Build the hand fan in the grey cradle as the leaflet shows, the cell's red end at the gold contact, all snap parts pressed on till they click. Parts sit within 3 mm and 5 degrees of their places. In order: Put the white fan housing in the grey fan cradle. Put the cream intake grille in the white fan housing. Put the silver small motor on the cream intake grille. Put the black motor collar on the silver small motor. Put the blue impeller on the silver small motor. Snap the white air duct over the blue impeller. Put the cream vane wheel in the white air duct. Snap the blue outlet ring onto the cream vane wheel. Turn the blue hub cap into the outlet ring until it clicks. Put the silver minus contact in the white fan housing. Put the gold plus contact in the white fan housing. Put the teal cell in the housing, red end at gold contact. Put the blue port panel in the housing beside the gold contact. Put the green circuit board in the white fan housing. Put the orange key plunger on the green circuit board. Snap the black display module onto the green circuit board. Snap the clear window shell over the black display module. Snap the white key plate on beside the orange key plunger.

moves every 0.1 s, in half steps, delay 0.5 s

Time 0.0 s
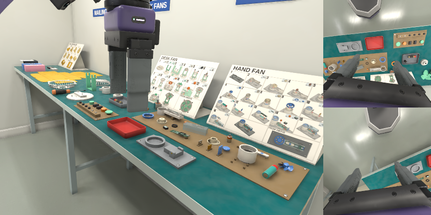C518 R487524330500600500456500590094e475457248 L464506440500600500455500589094e381455437

hold
B501500503
B505500513
B510500526
L499502504 B515501538
B519501549
R501500506 B523501558
B526502566
L499500502 B528502572
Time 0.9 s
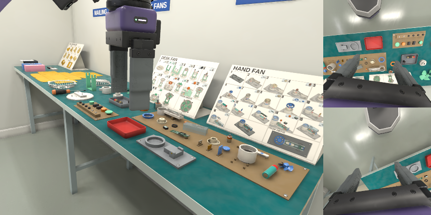C518 R488524334500600500452500588094e479457252 L462506443500600500452500588094e378455438

B530502574
B530502575
R499500502 B530502576
B529502572
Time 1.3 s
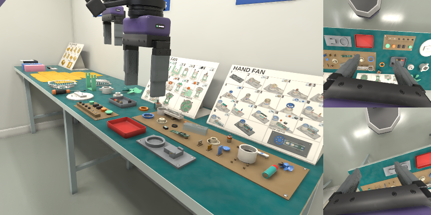C518 R493524362500600500436500576094e498457275 L445506463500600500435500576094e366455440

B526502567
B523502560
B520501550
B516501538
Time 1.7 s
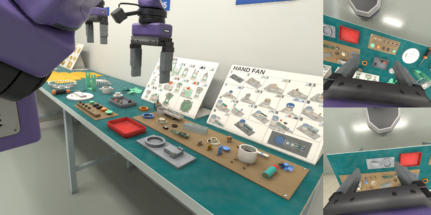C518 R492524390500600500422500562094e516457310 L425506479500600500421500562094e350456441

R502500497 L502498497 B511501528
B506500516
R502498494 L502498497
hold
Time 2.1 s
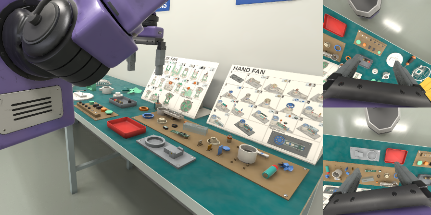C518 R486524415500600500412500547094e524457341 L403507490500600500411500546094e337456438

hold
hold
hold
hold
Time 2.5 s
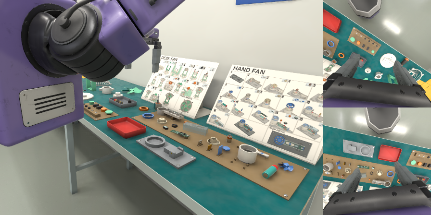C518 R484524422500600500409500542094e526457350 L397507493500600500409500542094e334455437

hold
hold
R504506505500518500500
R508512516500538500500
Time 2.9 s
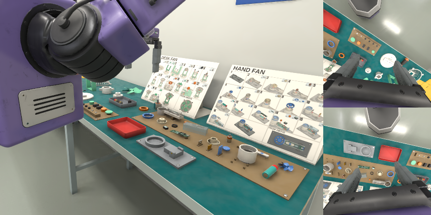C518 R484524421500600500409500542094e526457349 L397506492500600500409500542094e334455437

R513520526500566500500
R519524533500586500460
R521528537500598500460
R522530538500602500467
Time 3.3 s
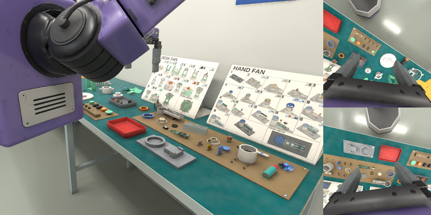C518 R484524421500600500410500544094e526457349 L397506492500600500409500542094e334455437

R522532538500604500500
R521530539501604498500
R522530538501602498500e489502529
R522530538503602500500e489502529
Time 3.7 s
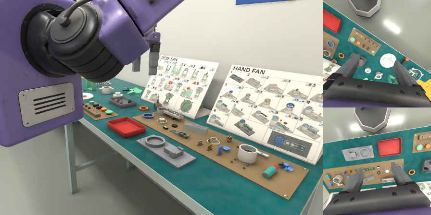C518 R487528427500600500441500581054e525458354 L397506492500600500409500542094e334455437

R522530538502602501500
R522530538502604501500
R523530541500604500500
R521530539501604498500
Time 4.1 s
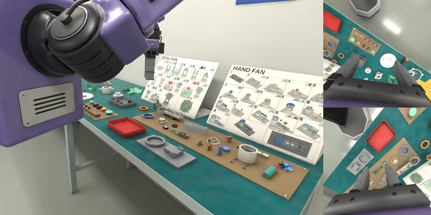C518 R491534434500600499501501600043e524459360 L397506492500600500409500542094e334455437

R521530539501602498500
R522530538501602498500
R522528538500602500500e486510534
R522530538500602500500e484510533
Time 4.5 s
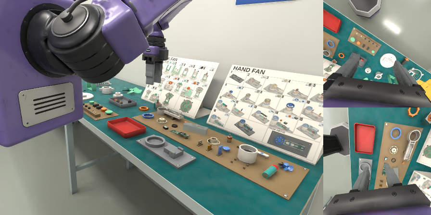C518 R495539441500600499561501579043e522460365 L397506492500600500409500542094e334455437

R522530538501602498500
R521530539501604498500
R521530539501604498500
R521530539503604500500
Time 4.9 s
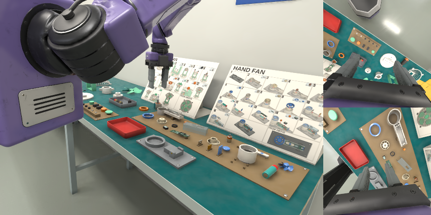C518 R499545448500600499596500526043e520462372 L397506492500600500409500542094e334455437

R522530538503602500500
R522530538500602500500
R524530539500602500500e479522537
R521530539500602500500
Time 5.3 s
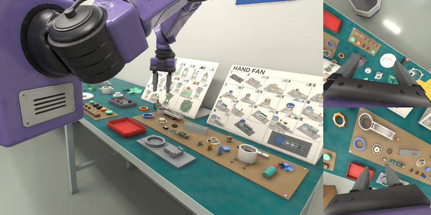C518 R503551456500600499590500455043e517465378 L397506492500600500409500542094e334455437

R521530539501602498500
R521528539501604498500
R522530538501604498500
R522530538500602500500
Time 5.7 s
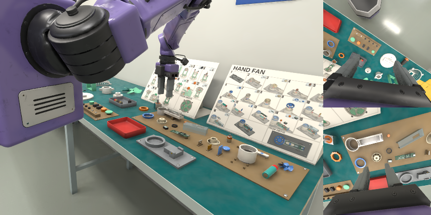C518 R507556462500600499552500415043e515469385 L397506492500600500409500542094e334455437

R522532538500602500500
R522532538501598498500
R518532530501580498500
R512528521501558498500
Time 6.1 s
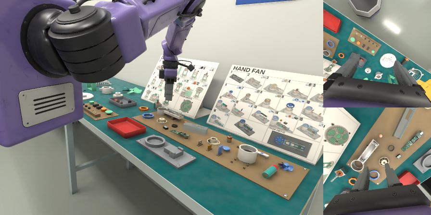C518 R511561469500600500490500400043e511475391 L397506492500600500409500542094e334455437

R506520512502532501500
hold
hold
R500498500501500498500
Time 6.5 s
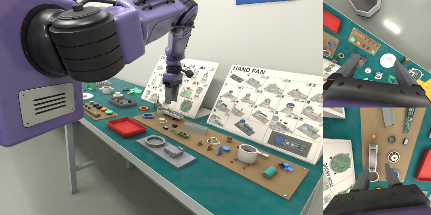C518 R515568476500600499432500426043e507483397 L397506492500600500409500542094e334455437

hold
hold
R502514501
R500532503500498500500
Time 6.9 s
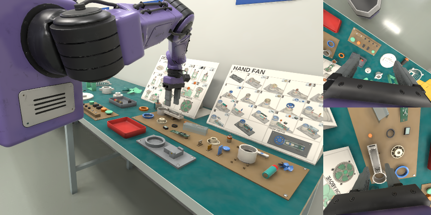C518 R516569477499600500425499433043e506486399 L397506492500600500409500542094e334455437

R499550504500496500500
R501556506
R499550504500498500500
R500536503
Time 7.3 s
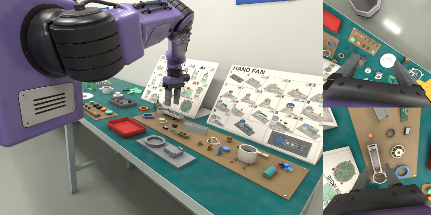C518 R516570477500600500425500433043e506486399 L397506492500600500409500542094e334455437

hold
hold
hold
R500500500
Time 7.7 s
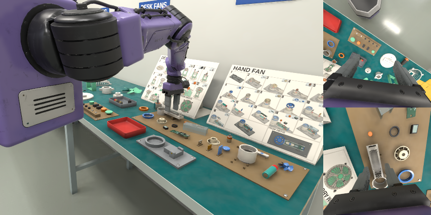C518 R516579478500600500427500432043e506493401 L397506492500600500409500542094e334455437

hold
R500500500500500500474
hold
hold
hold
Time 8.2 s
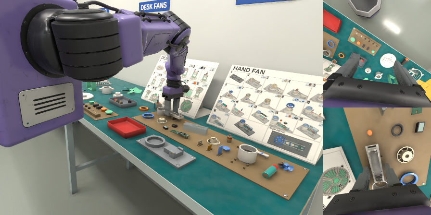C518 R516581478500600500427500432043e505494401 L397506492500600500409500542094e334455437

R498498499
R498486499
R500472493e502470494
R499468460e520436475
R495470423
R493478392
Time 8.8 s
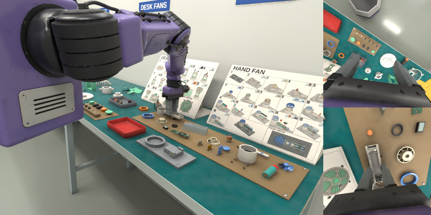C518 R516581478500600500427500432028e505494401 L397506492500600500409500542094e334455437

R490484378
R489488373
R488490372
R488490372
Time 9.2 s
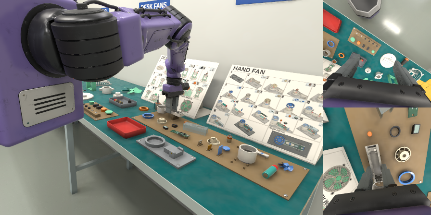C518 R515577472501600501427501432028e509484397 L397507493500600500409500542094e334456437

R489492373
R489492373e514446422
R489490373
R489490373
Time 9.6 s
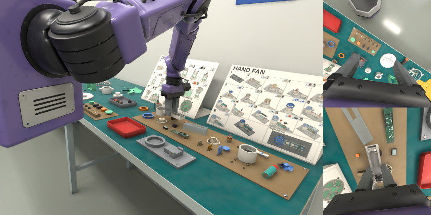C518 R514574450500600501427501432028e517469382 L397506492500600500409500542094e334456437

R490490375
R490496378
R492500387
R492510414
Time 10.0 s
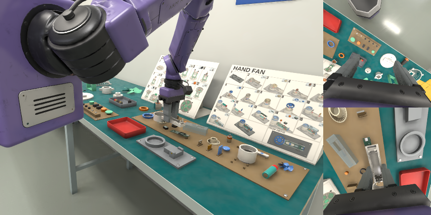C518 R512572428500600501427501432028e520459368 L397506492500600500409500542094e334456437

R495516445
R498516474
hold
hold
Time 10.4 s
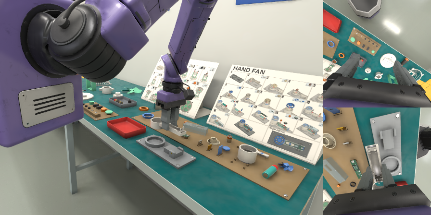C518 R510571406500600501427501432028e520452352 L397506492500600500409500542094e334456437

R501500498
hold
hold
R498508499
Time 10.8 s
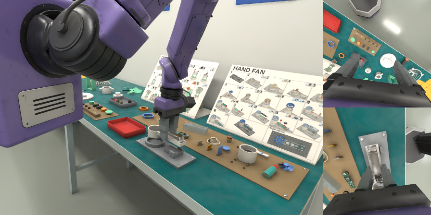C518 R509574399500600500427500432028e520451350 L397506492500600500409500542094e334456437

R500518497
R500528497
R501532498e500510534
R500530500
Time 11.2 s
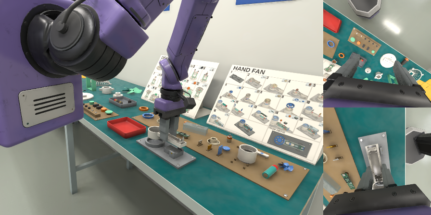C518 R510574399500600500427500432028e520451350 L397506492500600500409500542094e334456437

R500526500
R500520500
R498522499
hold
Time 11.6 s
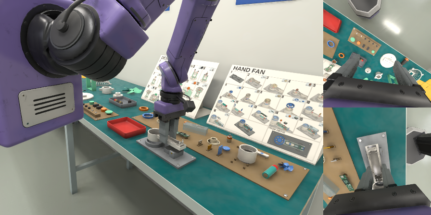C518 R509577399500600500427500432028e521453354 L397506492500600500409500542094e334455437

hold
R501514498
R501508498
R501502498
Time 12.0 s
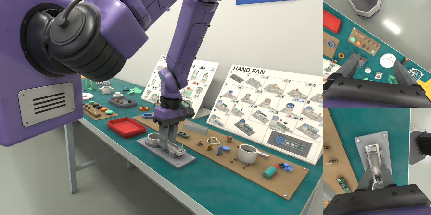C518 R509580399500600500427500432028e521454357 L397506492500600500409500542094e334455437

R500496500
hold
hold
hold
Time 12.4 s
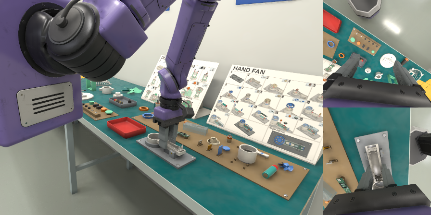C518 R509580399501600501427501432028e520453357 L397506492500600500409500542094e334455437

hold
R500496500499500502510
R500496500499500502508
hold
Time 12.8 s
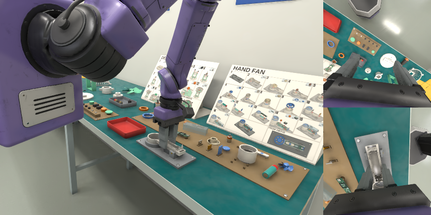C518 R509580399501600500427501432028e520453357 L397506492500600500409500541094e334455437

hold
R498498499
R498484499
R504468501498498499500
R526456508491496491500
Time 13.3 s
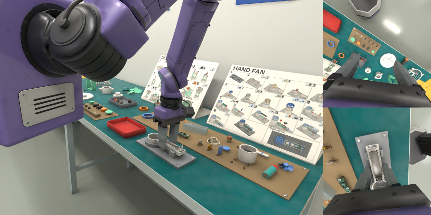C518 R510580399500600500427500432036e521453356 L397506492500600500409500542094e334455437

R552454520483494483500
R576470534474492474500
R593488541469490468500
R598500545465490466500
